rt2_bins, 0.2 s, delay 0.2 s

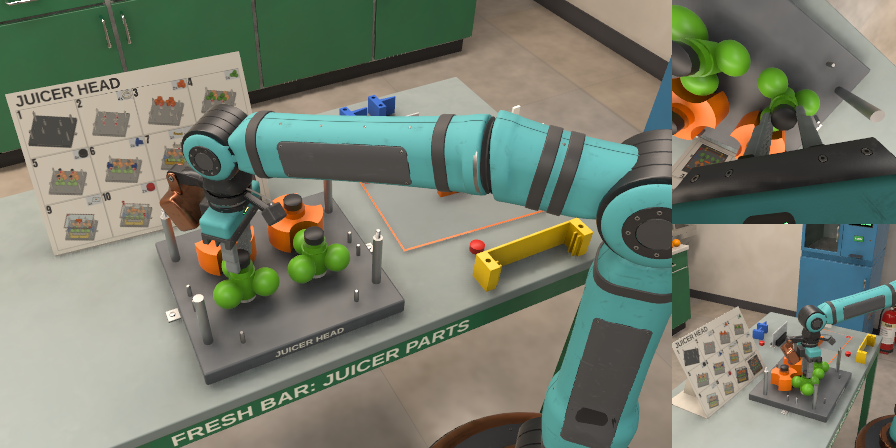R 482 371 124, 0 0 -100, -68 73 0, 33. Base. Camera -253 559 884, 66 -32 -68, -45 -89 -1

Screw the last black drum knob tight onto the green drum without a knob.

0 129 128 128 128 128 45 193 128 128 128
